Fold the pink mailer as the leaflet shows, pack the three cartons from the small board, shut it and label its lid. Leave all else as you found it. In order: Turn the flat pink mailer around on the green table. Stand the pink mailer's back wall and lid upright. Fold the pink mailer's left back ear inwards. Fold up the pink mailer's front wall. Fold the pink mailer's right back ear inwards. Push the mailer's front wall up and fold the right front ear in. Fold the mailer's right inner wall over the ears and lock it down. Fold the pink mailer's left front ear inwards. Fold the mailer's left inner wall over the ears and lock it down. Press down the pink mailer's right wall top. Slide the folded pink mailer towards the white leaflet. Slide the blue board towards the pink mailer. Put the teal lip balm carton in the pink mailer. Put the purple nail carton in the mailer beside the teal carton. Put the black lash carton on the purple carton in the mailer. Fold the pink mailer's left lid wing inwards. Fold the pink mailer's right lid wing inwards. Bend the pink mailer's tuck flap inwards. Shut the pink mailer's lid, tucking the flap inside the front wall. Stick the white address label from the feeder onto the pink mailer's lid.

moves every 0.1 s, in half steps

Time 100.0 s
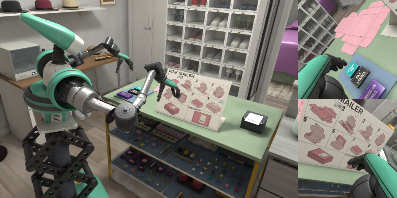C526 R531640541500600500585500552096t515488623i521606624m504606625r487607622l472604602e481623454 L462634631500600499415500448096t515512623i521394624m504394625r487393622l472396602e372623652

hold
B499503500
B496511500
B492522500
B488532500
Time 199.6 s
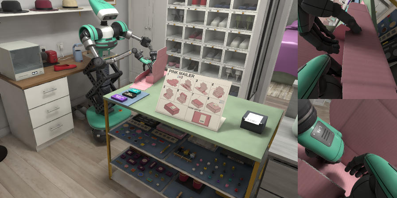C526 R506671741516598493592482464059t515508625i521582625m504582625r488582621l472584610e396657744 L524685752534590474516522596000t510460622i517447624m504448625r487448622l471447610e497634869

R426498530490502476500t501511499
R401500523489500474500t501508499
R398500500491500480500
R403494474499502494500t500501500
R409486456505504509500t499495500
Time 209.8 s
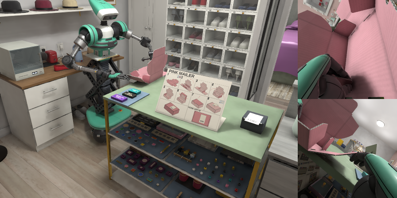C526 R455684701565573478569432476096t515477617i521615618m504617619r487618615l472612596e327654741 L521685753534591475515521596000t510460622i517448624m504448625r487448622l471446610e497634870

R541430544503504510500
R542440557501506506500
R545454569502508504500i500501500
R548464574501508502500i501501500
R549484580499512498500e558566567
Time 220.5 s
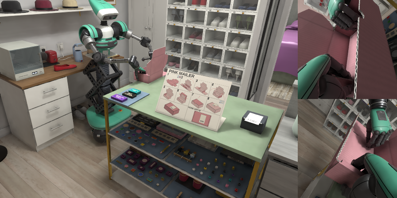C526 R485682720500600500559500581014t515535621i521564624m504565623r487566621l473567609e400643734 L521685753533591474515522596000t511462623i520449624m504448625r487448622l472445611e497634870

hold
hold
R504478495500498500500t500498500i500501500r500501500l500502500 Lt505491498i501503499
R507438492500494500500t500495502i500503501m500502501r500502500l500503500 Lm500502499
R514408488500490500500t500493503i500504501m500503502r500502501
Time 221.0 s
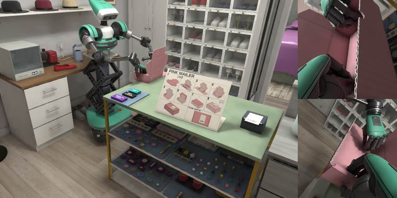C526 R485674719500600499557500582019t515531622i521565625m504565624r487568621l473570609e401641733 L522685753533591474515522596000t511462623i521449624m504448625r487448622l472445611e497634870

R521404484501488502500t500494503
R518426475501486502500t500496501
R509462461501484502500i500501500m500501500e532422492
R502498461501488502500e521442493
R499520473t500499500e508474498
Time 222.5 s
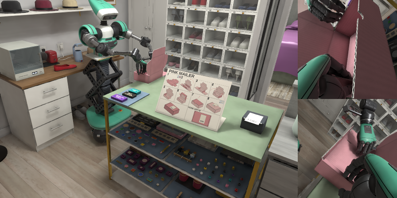C526 R487665712502600501547498588025t515526624i521565624m504566624r487568622l473570609e410623731 L521685753533590474515522596000t511462623i521448624m504448625r487448622l472445611e497634870

Ri501508503m500507503
R501538493i501509503
Rm500507503
R501518493i501509503
R502482495
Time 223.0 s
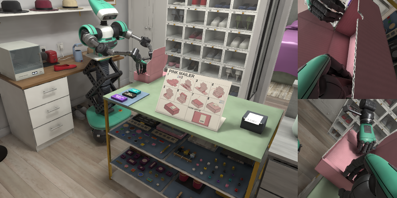C526 R487664711501600501547499588029t515526624i521569626m504570626r487568622l473570609e410623731 L521685753533591474515522596000t511462623i521449624m504448625r487448622l472445611e497634870

R508464503496506500500i501508502
R516470514493518490500i500501500m500501500
R524494533491526487500i499495498m500496498
R534508552490528485500i499494498m500495498
R533508550493522486500
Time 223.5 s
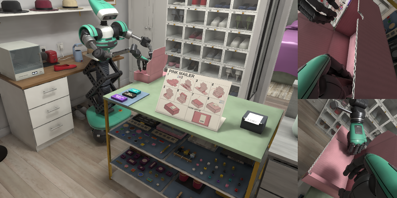C526 R492659720510599493562500579029t515526624i521569626m504569626r487568622l473570609e403634730 L521685753533591474515522596000t511462623i521449624m504448625r487448622l473445611e497634870

R521506527
hold
hold
hold
R504504498
R508508503 L499540503t504494498i500502499m500502499r500502499l500503499
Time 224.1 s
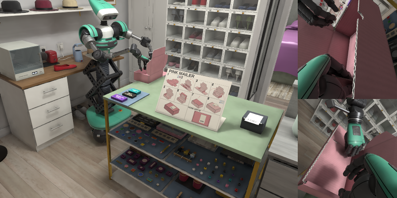C526 R494659722512599492564499577028t515525624i521569626m504569625r487568622l473570609e401637731 L522685753533591474515522596000t511462623i521449624m504448625r487448622l473445611e497634870

R526534520 L499534503t501498500i500501500m500501500r500501500l500501500
R544562536 L501526502t500501500i500499500m500499500r500499500l500499500
R541578535 L502518499t500501500i500498500m500498500r500498500l500498500
R527576522 L502512499t500503500i500497500m500498500r500498500l501499499
R512572510 L500506500t500504501i500497501m500497500r500497500l501499499
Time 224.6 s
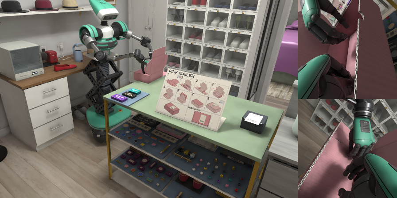C526 R501673729511599492564499577028t515525624i521569626m504569625r487568622l473570609e405640736 L522685753532591475515521597000t511462622i520447624m504446625r487446623l473444610e497634870

R506566503 L500502500t501508501i500492501m500493500r500493500l501495499
R503558501 L498498501t503517502i501484501m500488500r501488499l498485500
R501548502 L496488502t504525501i501479500m500483500r501484500l497481500
R497534499 L494452506t505531500i500480501m500481500r501484499l499481500
Ri500501500 L493416504t504523499i500486500m500485500r500489500l501487499
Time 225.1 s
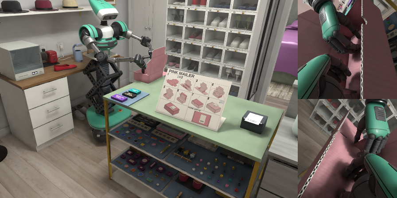C526 R502682730513599492564498577028t515525624i521567625m504569625r487568622l473570609e405643738 L521682754532591475515521597036t514481624i521429625m504431625r488431622l472428610e497632871

Rt501505500i500499500m500498500 L493414504t501507500m500490500r499489499l501491499e514464513
Rt501509498i500496499m500497499 L493436504501496502500t499497501i500497500e510470511
R496534497t502514497i500494499m500496499 L499466507499486507500t499493501r500495500
Rt502513497 L504484507498476510500t499494500
Rt502510498 L508498511497472511500
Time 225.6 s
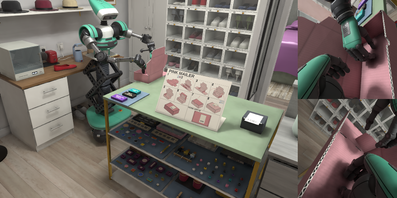C526 R503683730513599493564497577015t515534622i520564623m504565624r487568622l473570609e405643738 L519665756531592477505522597057t515491624i521418625m504418625r488418622l473416609e499627874

Rt500501501i501499501m500501500 L511498512497470511500
Rt500496502i501502502 L513498516497470511500t500499500
Rt500494502i501503502m500502501 L513498516498470510500
Rt499493502 L519498519498470510500
Rt499492502i501504501m500502500 L521500518497470511500
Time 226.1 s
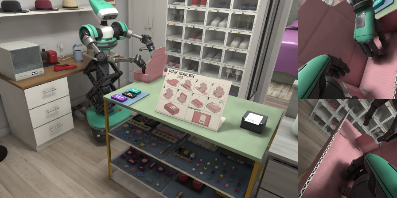C526 R503683730514599493564496577013t516536622i520563624m504566625r487568622l473570609e405643739 L522664762528594482477524594055t515488624i521418625m504418625r488418622l473416609e498629877

Rt499492502 L522502520497470511500
Rt499491502m500501500 L522500520498472510500
L522500520498472510500
L524500519497470511500
Rt499490503i500504502 L521502518497470511500
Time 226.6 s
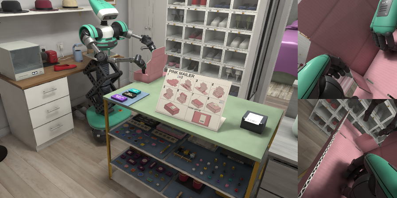C526 R503683730513599493564497577014t516537622i521564623m504568625r487568622l473570609e405643738 L527663768523596486451524584055t515488624i521418625m504418625r488418622l473416609e498630879

L520500517497470511500
L518502513498470510500
Ri501504502 L516502509498472510500
L514502506498472510500
L512506505498472510500e503500489
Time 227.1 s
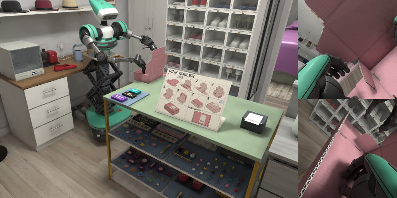C526 R503683730513599493564497577014t516536622i520563623m504568625r487568622l473570609e405643738 L531663772518598489429521567055t515488624i521418625m504418625r488418622l473416609e497632878

L509524500497476508500
L504544495498484505500
L497558490
L486560487
Rt499490502 L457546475499500498500
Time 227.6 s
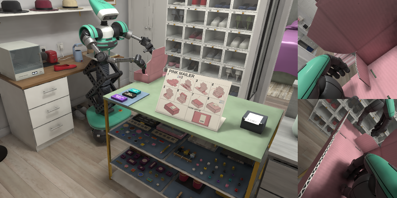C526 R503683730513599493564497577014t516536622i520563624m504568625r487568622l473570609e405643738 L530673772515598489420518557055t515488624i521418625m504418625r488418622l473416609e496636876

L434526460496500493500
L436518448493494488500
L451522442491488487500e483528446
L472522442491488487500
L487518446493492488500
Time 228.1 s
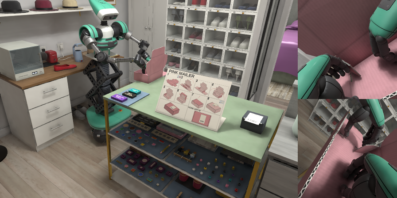C526 R503683730514599493564497577016t515534622i520563624m504568625r487568622l473570609e405643738 L517679759525596484419530551055t515488624i521418625m504418625r488418622l473416609e492643865

L503516458
L517512468499498498500
L531506477i501500500
L534504482
L524504490
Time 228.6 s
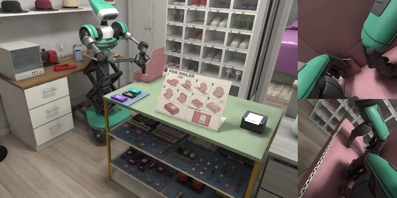C526 R503683730514599493564497577016t515534622i520564624m504568625r487568622l473570609e405643738 L521681752528595483419533549054t515488624i521418625m504419625r488418622l473416609e490644858

L511504494
Li499500500m500496500
L503500501
L486484516m500495500
L468460530m499495500
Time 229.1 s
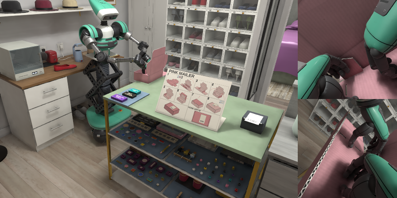C526 R503683730514599493564497577017t515534622i520564624m504568625r487568622l473570609e405643738 L521679753528594483419533548055t515488624i521418625m504419625r488418622l473416609e491644859

L468434530e516480526
L482420525m500501500e520470517
L494428532506502506500
L499448550507504510500
L504464572509506513500
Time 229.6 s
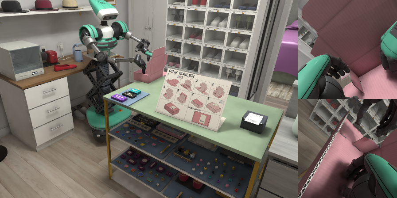C526 R503683730514599493564497577017t515534622i520564624m504568625r487568622l473570609e405643738 L516664761526595484419531549055t515488624i521419625m504417625r488418622l473416609e495638867

L504476588510508515500
L488490588510506515500
L464502582509504513500e499480575
L444516577509502513500e495482568
L438524576509500513500
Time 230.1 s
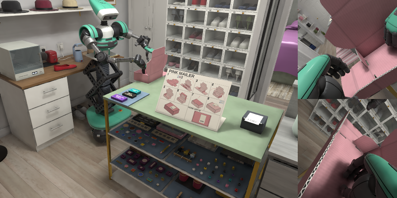C526 R503683730513599493564497577017t515534622i520564624m504568625r487568622l473570609e405643738 L509660785514599490418517555055t515488624i521419625m504418625r488418622l473416609e495633887

L447534562511500512500
L463542542511500512500
L484562517
L507576496
L533560478501500502500
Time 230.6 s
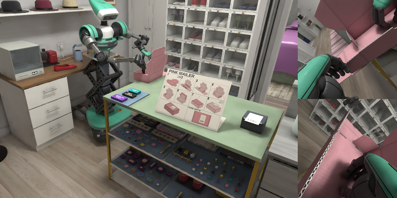C526 R503683730514599493564497577017t515534622i520564624m504568625r487568622l473570609e405643738 L501673795507600496417508555055t515488624i521419625m504418625r488418622l473416609e492635895

L551530464
L554504449
L543494436e513506443
L525492428
L505494425i501498500
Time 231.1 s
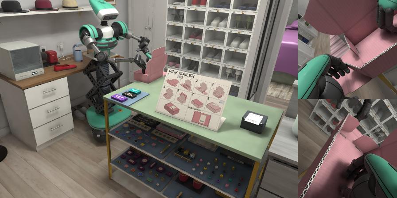C526 R503683730513599493564497577017t515534622i520563624m504568625r487568622l473570609e405643738 L511675782506600496417507555055t515488624i520419625m504418625r488418622l473416609e494637883

L482498428
L469500437
L475502461
L491502482
hold
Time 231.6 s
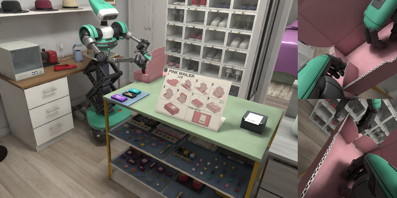C526 R503683730514599493564497577017t515534622i520564624m504568625r487568622l473570609e405643738 L506675770506600496417508555055t515488624i521418625m504418625r488418622l473416609e494641870

hold
L501502497
hold
L502502495501500502500t500495500i500505500m500505500r500505500l500506500
L502502487i500505500
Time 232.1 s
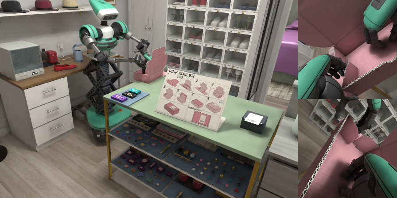C526 R503683730513599493564497577017t515534622i520563624m504568625r487568622l473570609e405643738 L506675770506600496417507555051t515486624i521419626m504420625r488420622l473419609e494641870

L500502482502500504500t500495500i500505500r500505500
L498502483t500496500i500505500m500505500r500505500l500505500
L499502485504502503500t500496500i500499500r500505500l500505500
L497502486504502503500i500499500m500504500r500505500l500505500
L493502488t500496500m500504500r500505500l500505500
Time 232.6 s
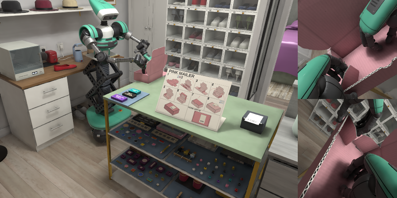C526 R503683730513599493564497577017t515534622i520563624m504568625r487568622l473570609e405643738 L506675767504600498417505556041t515481624i521422625m504427625r488427622l473426609e493641866

L493500490501500502500t500496500m500504500r500505500l500505500
L491500491t500496500m500504500r500505500l500505500
L492500493t500496500m500504500r500505500l500505500
L490502494t500496500m500504500r500505500l500505500
L489502497t500496500m500504500r500505500l500505500
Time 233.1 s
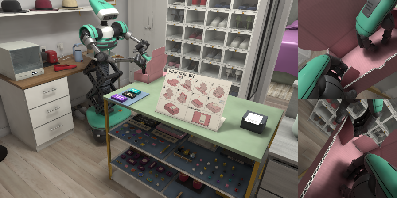C526 R503683730513599493564497577017t515534622i520563624m504568625r487568622l473570609e405643738 L503674766503600498417504556032t515475624i521422626m504433625r488436622l473434609e493641864

L489502497t500496500m500504500r500505500l500505500
L490502498t500496500m500504500r500505500l500505500
L491504500t500496500m500499500r500505500l500505500
Lt500496500m500499500r500506500l500505500
Lt500496500r500506500l500505500
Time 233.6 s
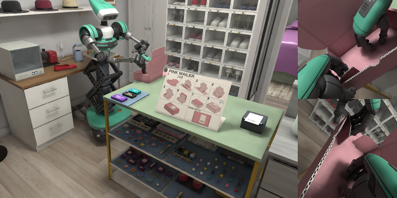C526 R503683730513599493564497577017t515534622i520563624m504568625r487568622l473570609e405643738 L500674766503600498417504556027t516469624i521422626m504433626r488443622l473442609e493642864

Lt500496500r500501500l500505500
Lt499496500r500500499l500504500
Lt499496500
Lt500496500
Lt500496500
Lt501495498i500503499m500503499r500491500l499489500
